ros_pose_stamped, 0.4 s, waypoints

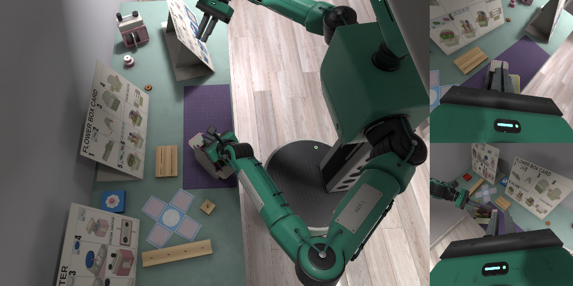R 565 -230 1250, 55 56 -62, 72 -70 0, 13. L 588 27 1011, 40 -65 -65, -84 -54 2, 3. Base. Camera 612 540 1989, -4 -45 -89, -99 14 -2
right_pose: {position: {x: 0.5651, y: -0.2304, z: 1.2498}, orientation: {x: -0.829, y: -0.350, z: -0.401, w: 0.170}}
right_gripper: {position: 0.0133}
left_pose: {position: {x: 0.5881, y: 0.0266, z: 1.0106}, orientation: {x: 0.798, y: -0.432, z: 0.363, w: 0.212}}
left_gripper: {position: 0.0033}
base: {forward: 0.0000, left: 0.0000, turn_left: 0.000}

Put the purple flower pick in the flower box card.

right_pose: {position: {x: 0.5652, y: -0.2303, z: 1.2498}, orientation: {x: -0.829, y: -0.350, z: -0.401, w: 0.170}}
left_pose: {position: {x: 0.5903, y: 0.0255, z: 1.0078}, orientation: {x: 0.804, y: -0.430, z: 0.356, w: 0.207}}
left_gripper: {position: 0.0000}
base: {forward: 0.0000, left: 0.0002, turn_left: 0.000}
